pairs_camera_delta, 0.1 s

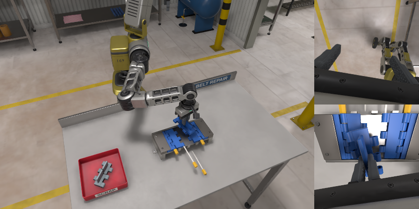R 144 89 1113, 0 70 71, -82 40 -40, 8. L 72 -749 1645, 0 70 71, 12 70 -70, 110. Base. Camera 985, 0 -70 -71

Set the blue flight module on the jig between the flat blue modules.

R: position x=-5 y=+18 z=-13 rotation rx=-0.5 ry=+5.8 rz=+5.8 grip=-2 | L: position x=+0 y=+0 z=+0
